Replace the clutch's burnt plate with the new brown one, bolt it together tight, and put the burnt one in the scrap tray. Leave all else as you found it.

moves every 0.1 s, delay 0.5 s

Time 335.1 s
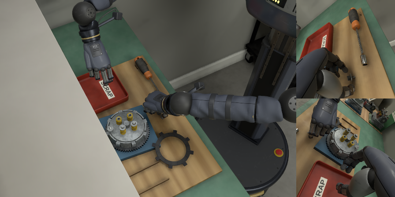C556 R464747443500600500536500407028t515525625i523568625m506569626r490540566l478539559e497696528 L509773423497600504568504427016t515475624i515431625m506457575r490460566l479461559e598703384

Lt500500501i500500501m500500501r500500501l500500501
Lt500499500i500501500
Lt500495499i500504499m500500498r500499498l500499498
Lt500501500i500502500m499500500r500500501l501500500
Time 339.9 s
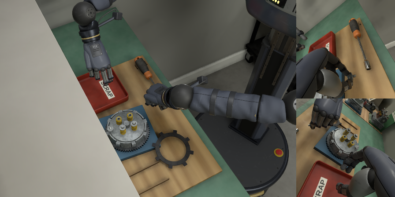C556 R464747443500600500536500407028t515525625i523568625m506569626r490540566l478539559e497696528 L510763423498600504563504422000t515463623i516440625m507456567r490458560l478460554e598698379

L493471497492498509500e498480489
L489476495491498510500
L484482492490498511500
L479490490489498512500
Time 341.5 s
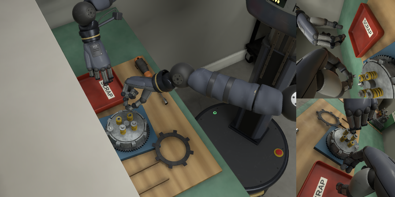C556 R464747443500600500536500407028t515525625i523568625m506569626r490540566l478539559e497696528 L483743409450574456568502426000t515463623i516441624m507456565r490458558l479459552e594693379

Lm500500503r500501502l500501502
Li501503499
Li501504499
L501500500500499500500
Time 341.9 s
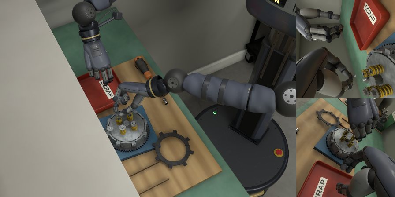C556 R464747443500600500536500407028t515525625i523568625m506569626r490540566l478539559e497696528 L477746406444565448569502428000t515463623i516441624m507456564r490458558l479459552e593698385

L500501500500495500500i500503499
L499501500500491500500
L499502502500487499500
L499502502500486499500e493506517
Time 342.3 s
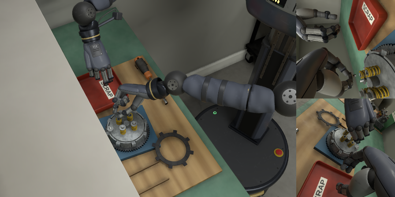C556 R464747443500600500536500407028t515525625i523568625m506569626r490540566l478539559e497696528 L477748406443564449569503428000t515463624i516440625m507456567r490459560l478460554e593699386

L499503502500486500500e492499513
L499502501499488500500
L500500501499493500500
L501500500
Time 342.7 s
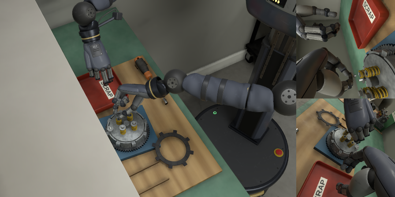C556 R464747443500600500536500407028t515525625i523568625m506569626r490540566l478539559e497696528 L477748406447564445574503432000t515463624i516440625m507456567r490459560l478460554e593701389

hold
hold
L500501500
L500502500
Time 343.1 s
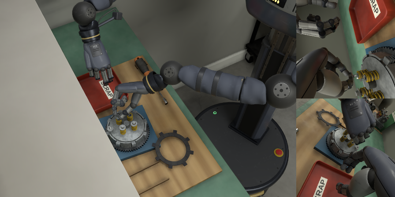C556 R464747443500600500536500407028t515525625i523568625m506569626r490540566l478539559e497696528 L477749406459565436585502448000t515463624i516440625m507456567r490459560l478460554e590702395

L500503501
L500503500e498497499
L500503500e497494497
Le498494497
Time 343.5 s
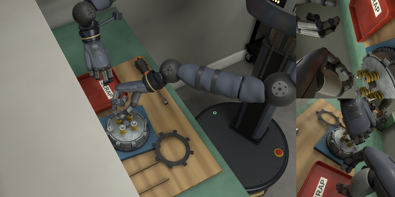C556 R464747443500600500536500407028t515525625i523568625m506569626r490540566l478539559e497696528 L477749406461564434586502450000t515463624i516440625m507456567r490459560l478460554e589703396

L500501500
hold
hold
L501500500
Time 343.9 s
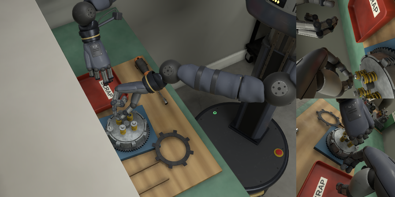C556 R464747443500600500536500407028t515525625i523568625m506569626r490540566l478539559e497696528 L477751406461564434586502450000t515463624i516440625m507456567r490459560l478460554e589703396

hold
hold
L500501500
hold
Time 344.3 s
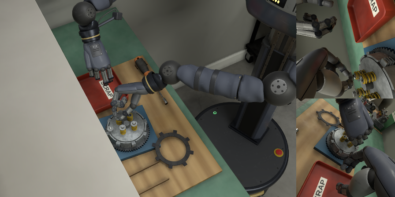C556 R464747443500600500536500407028t515525625i523568625m506569626r490540566l478539559e497696528 L477751406460564434586502450000t515463624i516440625m507456567r490459560l478460554e588701396

L501501500
L501501500r500500501
hold
hold
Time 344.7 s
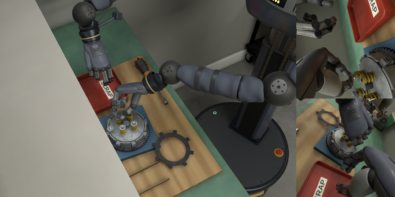C556 R464747443500600500536500407028t515525625i523568625m506569626r490540566l478539559e497696528 L477751406460564434586502450000t515463624i516440625m507456567r490459560l478460554e589701396

hold
hold
hold
L501499500
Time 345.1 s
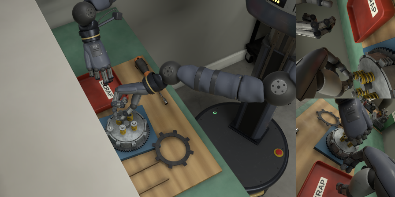C556 R464747443500600500536500407028t515525625i523568625m506569626r490540566l478539559e497696528 L477752406460564434586502450000t515463624i516440625m507456568r490459560l478460555e589701396

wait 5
Lt500499500i500501500
Lt500501500i500499500
Lt500502500i500498500
Lt500504500i500497500
Lt500503500
Lt500505500m500500502r500500502l500500502
Lm500501504r500501503l501501502
L500499500t500505500i499498500l501501503
L500496500m499501504r500501503
L500492500m499500502r500500502l500500502
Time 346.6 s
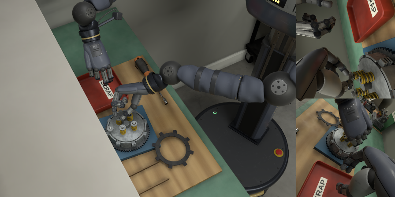C556 R464747443500600500536500407028t515525625i523568625m506569626r490540566l478539559e497696528 L477752406460564434586502450003t515465624i516438625m507456568r490459561l478460555e589701396

L500490500m500500502r500500502
L500489500l500500501
L501489500
L501491500
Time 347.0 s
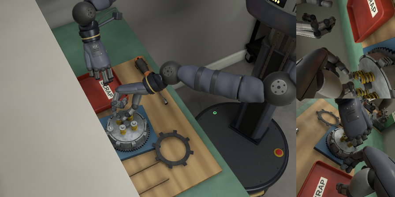C556 R464747443500600500536500407028t515525625i523568625m506569626r490540566l478539559e497696528 L477752406461564434586502450009t515470624i516436625m507457571r490459563l479461557e589701396

L500495500
hold
hold
hold
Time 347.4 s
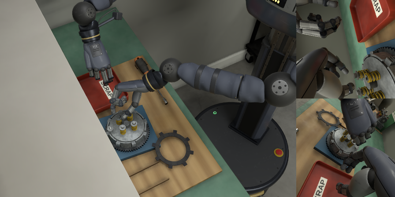C556 R464747443500600500536500407028t515525625i523568625m506569626r490540566l478539559e497696528 L477748406461564434586502450011t515472624i515435625m507457573r490460566l479461559e589700394

L506496499506498500500t500501500i500499500
L513492498512495499500e509500485
L519488496518492499500e512496476
L523487495522490499500e515495473
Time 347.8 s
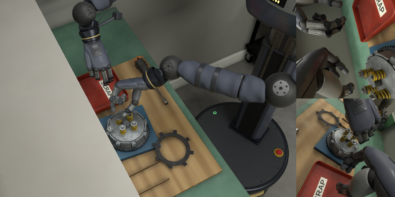C556 R464747443500600500536500407028t515525625i523568625m506569626r490540566l478539559e497696528 L477745406460564434586502450011t515472624i515435625m507457574r490460566l479461559e588699393

L525489495525489499500e517494472
L524492495525489499500e517492472
L522495495525489498500e517493476
R500500499 L520498495525489498500e519501482
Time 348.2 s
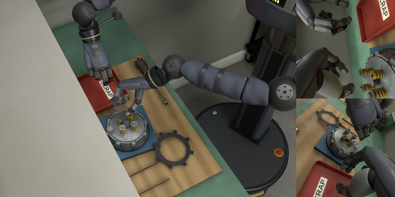C556 R464747443500600500536500407028t515525625i523568625m506569626r490540566l478539559e497696528 L480744406464572441589507454013t515473624i515434625m507457574r490460566l479461559e590700390

R500499493 L519500495525489498500
R501497486 L520502495525489498500
R501495475 L520502495524489499500
R502494465 L520504495524489499500
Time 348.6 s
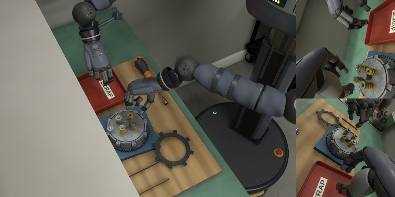C556 R464747443500600500536500407028t515525625i523568625m506569626r490540566l478539559e497696528 L491740405472589465595519474013t515473624i515434625m507457574r490460566l479461559e597697379

R503494459 L520504494525489499500
R503494457 L521504494525490499500
R504496457500503500500 L521505495524490499500
R506498457500507500500 L521506496524489498500
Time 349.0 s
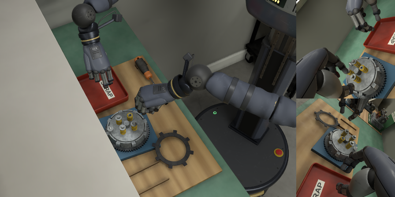C556 R464746439500600500536500407028t515525625i523568625m506569626r490540566l478539559e497697526 L500740404478597496598522497013t515473624i515434625m507457574r490460566l479461559e606700373

R508501458500509501500 L521506496525489498500
R509503460500509501500 L520505496524490499500
R507505467499508500500 L518505496520491499500
R505507476499506500500 L514504497516493499500
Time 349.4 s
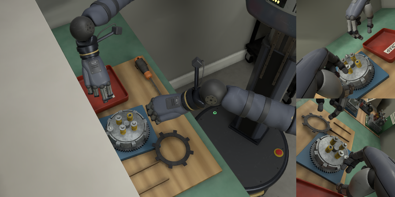C556 R465744422501600500536500407028t515525625i523568625m506569626r490540566l478539559e495701511 L508742403477593527596518520013t515473624i515434625m507457574r490460566l479461559e618707371

R503511487500504501500 L507502499509496500500
R501512495
R500509500
hold
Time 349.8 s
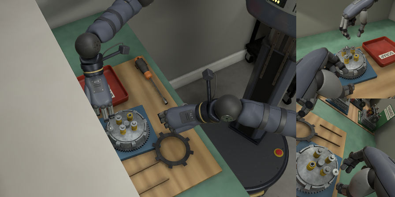C556 R468744404500600501524501403028t515525625i523568625m506569626r490540566l478539559e495703497 L517744403472579554592505539013t515473624i515434625m507457574r490460566l479461559e630713371

hold
L501500500
hold
R500504500
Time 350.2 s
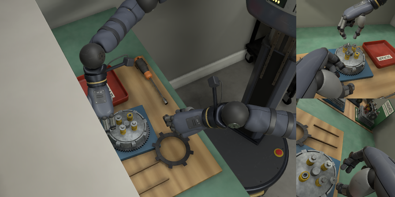C556 R469749399500600501519501402028t515525625i523568625m506569626r490540566l478539559e497705492 L519744402470573561590500544013t515473624i515434625m507457574r490460566l479461559e636716372

R500509500
R501513500
R501514500
R501512500
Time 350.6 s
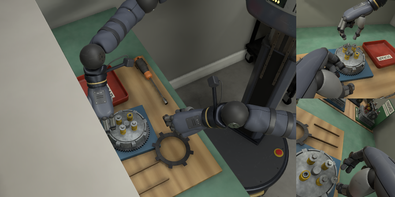C556 R469749399500600500519501402028t515525625i523568625m506569626r490540566l478539559e497706492 L519744402470573561590500544013t515473624i515434625m507457574r490460566l479461559e635716372

R500509500
R500507500
R500507500
R500507500
